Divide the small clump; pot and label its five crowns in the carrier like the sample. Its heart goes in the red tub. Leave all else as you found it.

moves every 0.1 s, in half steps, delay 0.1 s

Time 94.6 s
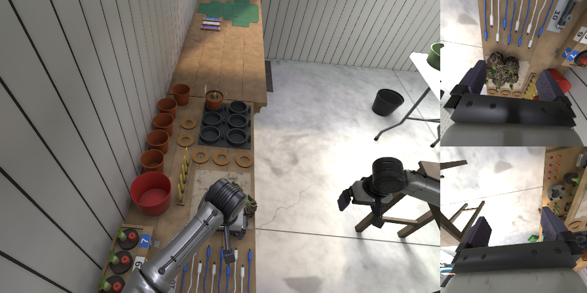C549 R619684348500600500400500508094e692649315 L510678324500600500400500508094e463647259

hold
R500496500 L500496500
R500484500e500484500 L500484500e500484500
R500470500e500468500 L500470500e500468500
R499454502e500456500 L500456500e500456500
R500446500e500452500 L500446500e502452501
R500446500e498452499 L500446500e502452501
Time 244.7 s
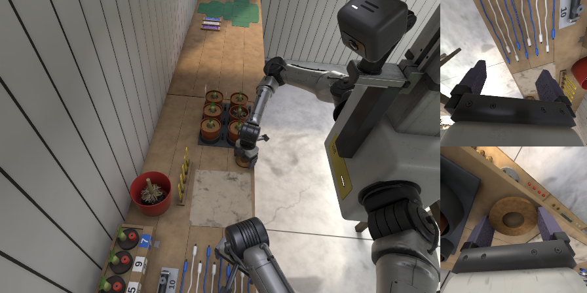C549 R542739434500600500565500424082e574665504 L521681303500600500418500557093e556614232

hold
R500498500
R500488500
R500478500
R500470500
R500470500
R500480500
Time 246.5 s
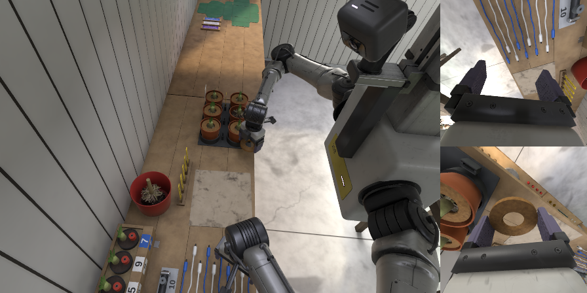C549 R545713440500600500565500424081e581651511 L521681303500600500418500557093e556614232

R495430590
R489448600
R483462606
R479476611
R478488613
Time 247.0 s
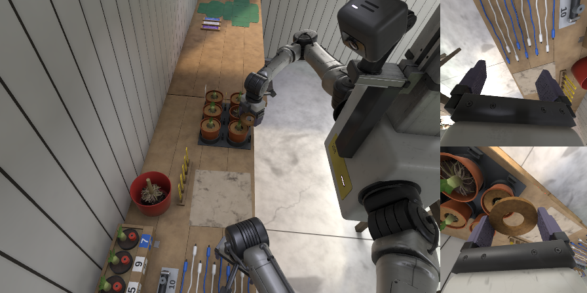C549 R543697463500600500565500424081e602639519 L521681303500600500418500557093e556614232

R476502612
R475516606
R478530584
R484540557
R492550526
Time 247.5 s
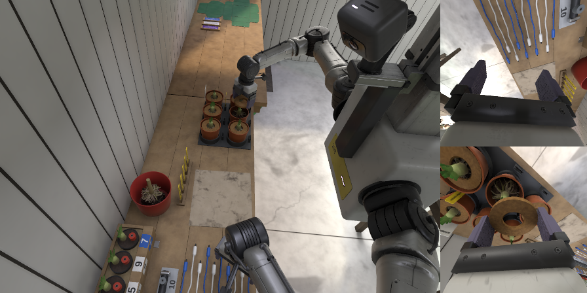C549 R538698490500600499565499424081e612636520 L521681303500600500418500557093e556614232

R497554508
R500558500
R500556500
R500550500
R501542498500500500513
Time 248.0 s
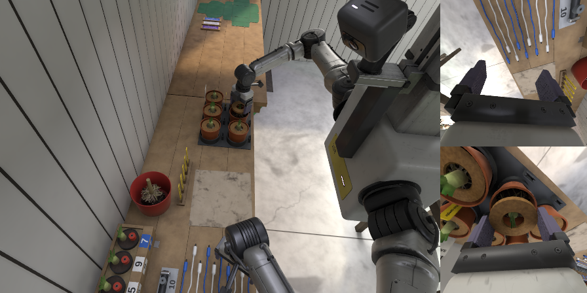C549 R537710493500600500565500424081e609639520 L521681303500600500418500557093e556614232

R501524498
R500510500
hold
hold
hold
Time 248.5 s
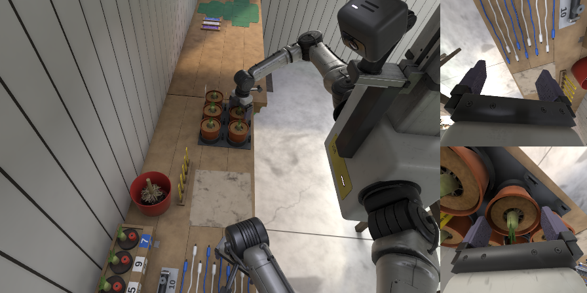C549 R537717493500600500565500424094e608640519 L521681303500600500418500557093e556614232

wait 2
R500476500
R498450496
R485434483500492500500
R468436465500484500460
R446448440500476500460e440500493
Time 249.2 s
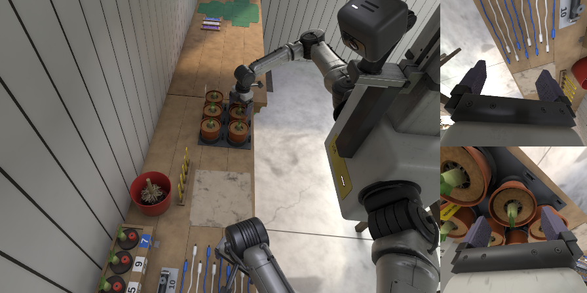C549 R536709492500600500566500425094e609639520 L521681303500600500418500557093e556614232

R432462421500474500460
R422474412500472500500
R423484410500472500460
R423490410500472500460
R420492411500472500460
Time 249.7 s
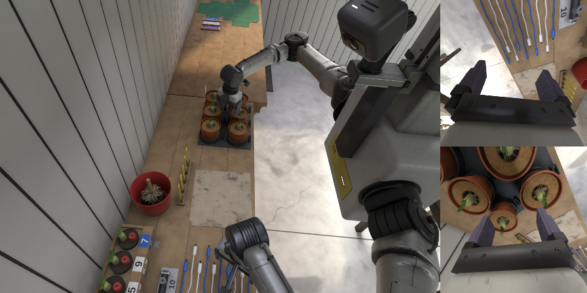C549 R519700473500600500582500443074e587641515 L521681303500600500418500557093e556614232

R420494411499472502460
R423498410499472502460
R423502410500472500500e403506436
R421504409500472500500
R421506409500472500500
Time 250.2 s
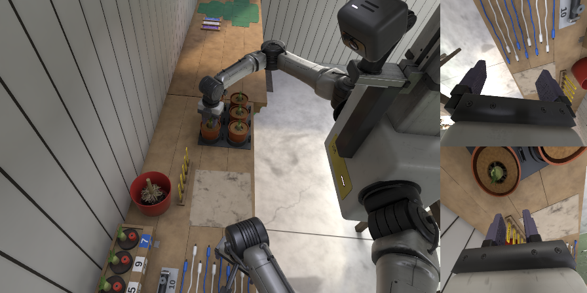C549 R499699450500600500594500465029e561645502 L521681303500600500418500557093e556614232

R424510411500472500500
R427516415499472502500
R433522424499474502500
R455530449499482502500
R478532476502490501500
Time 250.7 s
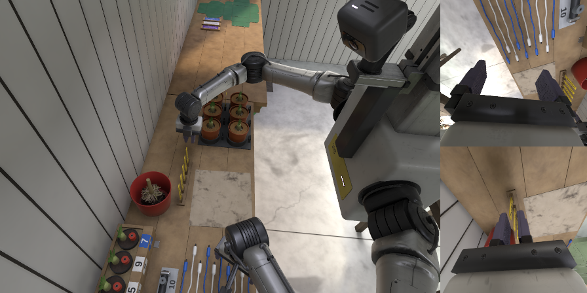C549 R479702428501600500599499489016e541648481 L521681303500600500418500557093e556614232

R493522496
hold
hold
hold
hold
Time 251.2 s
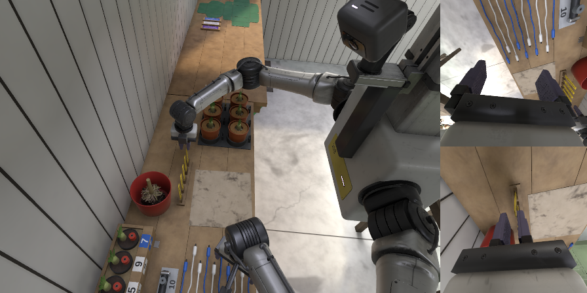C549 R476706425500600500600500493016e538650476 L521681303500600500418500557093e556614232

hold
R508504517
R514510529e517496525
R511522527
R505532511
R500538500
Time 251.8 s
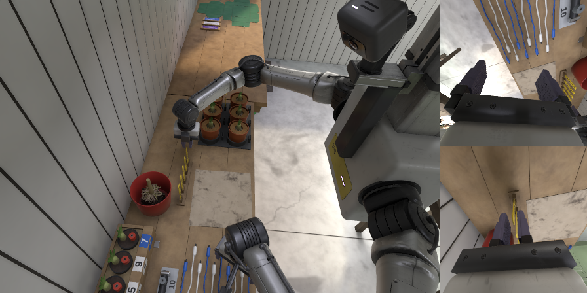C549 R478708428500600501600500493016e541650479 L521681303500600500418500557093e556614232

R501534498
R500520500
hold
hold
R500500500498500499484
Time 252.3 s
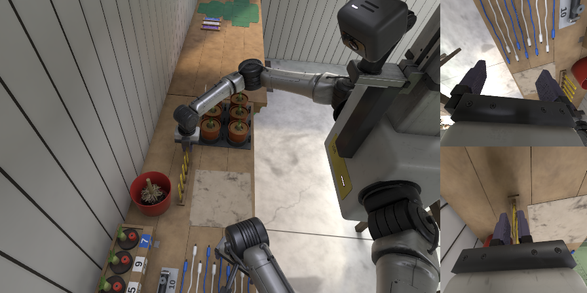C549 R478715429500600500600500493016e541653479 L521681303500600500418500557093e556614232

hold
hold
hold
hold
hold
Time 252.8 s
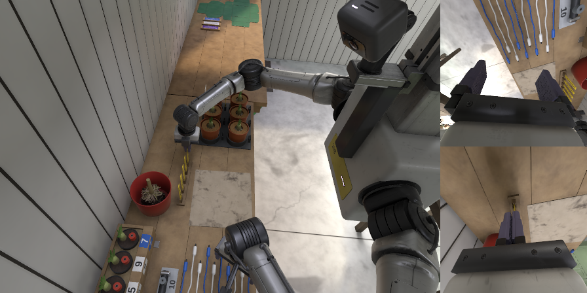C549 R478715429501600500600499493002e541654479 L521681303500600500418500557093e556614232

hold
hold
R500476500
R503452502
R510438514
R524438528
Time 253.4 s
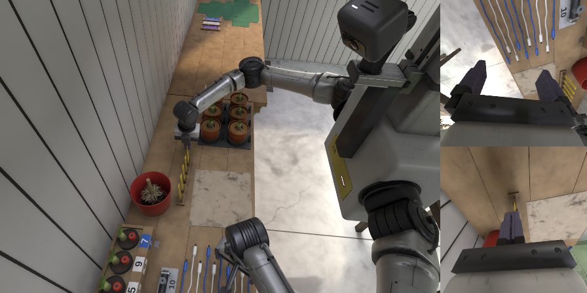C549 R478710429501600500600499493001e541651480 L521681303500600500418500557093e556614232

R547440548
R565444565500500500500e562462577
R576448577
R578454581
R580462582
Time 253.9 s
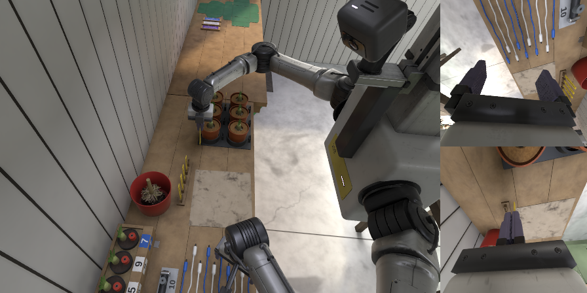C549 R491695442500600500600500493001e553643495 L521681303500600500418500557093e556614232

R581468580500502500500
R583480581
R580496579
R562524563
R538548540
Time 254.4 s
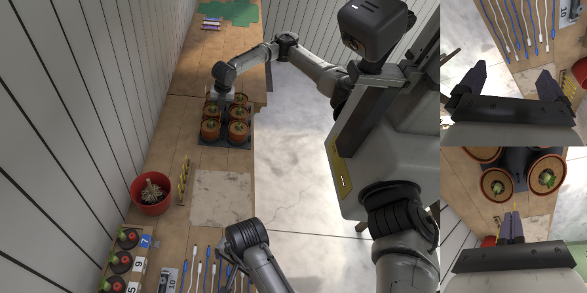C549 R512689463499600500600501492001e577639511 L521681303500600500418500557093e556614232

R518562517
R506566506
R500560500
R498550499
R500530500
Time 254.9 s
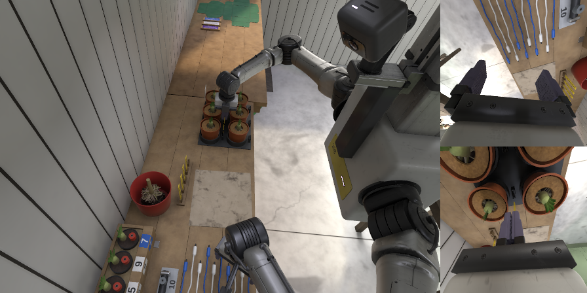C549 R517704468500600500600500492001e583643514 L521681303500600500418500557093e556614232

hold
R500500500
hold
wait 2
R500500507
R500500514e505490503
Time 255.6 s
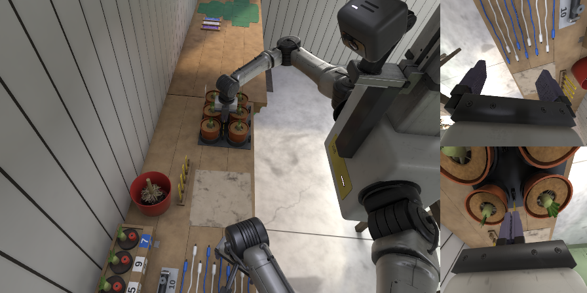C549 R517707468500600500600500492001e583644513 L521681303500600500418500557093e556614232

R501502520
R501502520
R502508516
R501512510
R499518504
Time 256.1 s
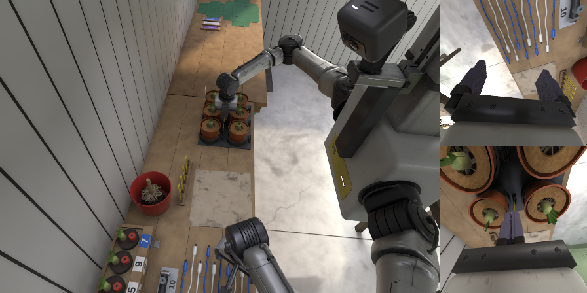C549 R517707472500600500600500492001e585643514 L521681303500600500418500557093e556614232

R499524502
R500528500
R501530498
R502528501
R501522503501500498515
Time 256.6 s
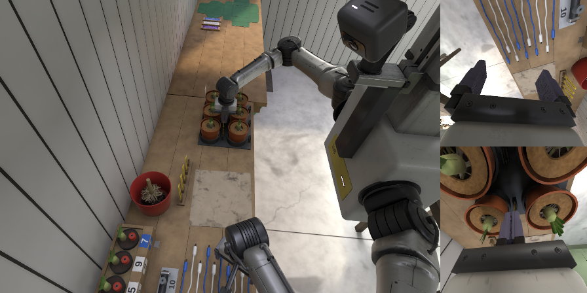C549 R517714472500600499600500492001e584645514 L521681303500600500418500557093e556614232

R499512502
hold
R501500503502500501500
R500500500
hold
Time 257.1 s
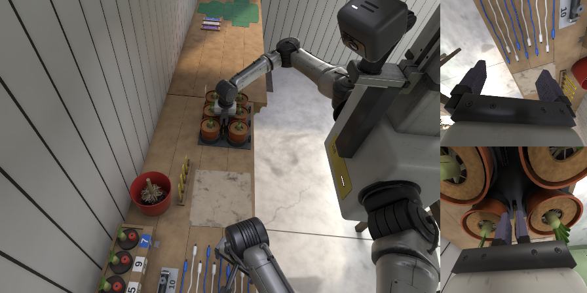C549 R517717473501600500600499492012e584646513 L521681303500600500418500557093e556614232

hold
hold
hold
hold
hold
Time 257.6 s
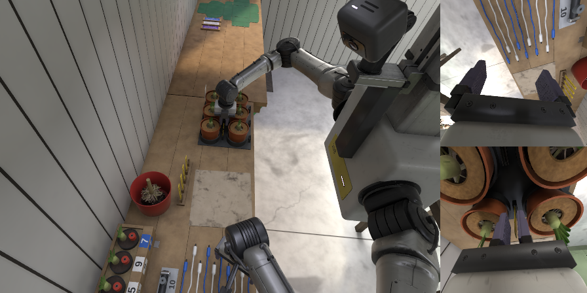C549 R517717472500600500600500492016e584646513 L521681303500600500418500557093e556614232

hold
hold
hold
hold
hold
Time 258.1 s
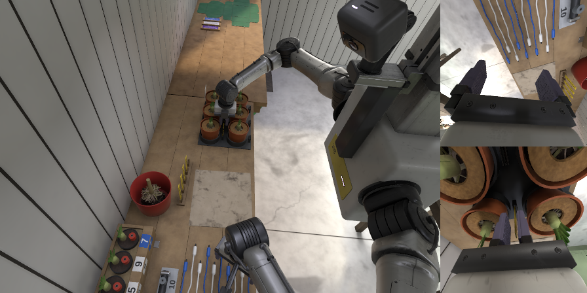C549 R517717472500600500600500492016e584646513 L521681303500600500418500557093e556614232

R500478500
R499454497
R487436484
R473432465
R457440438
